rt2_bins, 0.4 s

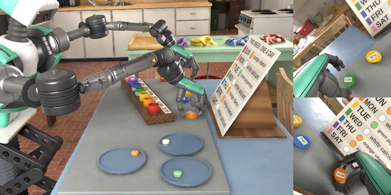R 687 -104 27, -1 0 -100, 96 26 0, 35, tips 15 21 124, 24 71 125, 6 71 125, -10 41 64, -21 39 58. L 685 226 58, -1 1 -100, -100 8 1, 55, tips 15 -12 124, 24 -82 125, 6 -82 125, -10 -40 66, -22 -39 59. Base. Camera 592 -1100 434, -5 94 -33, 100 4 -3

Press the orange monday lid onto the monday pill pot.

0 108 132 178 128 128 128 202 128 129 128 128 127 128 128 126 128 128 128 126 128 129 126 128 128 123 128 128 128 110 128 128 128 128 128 128 128 128 128 128 128 128 128 128 128 128 128 128
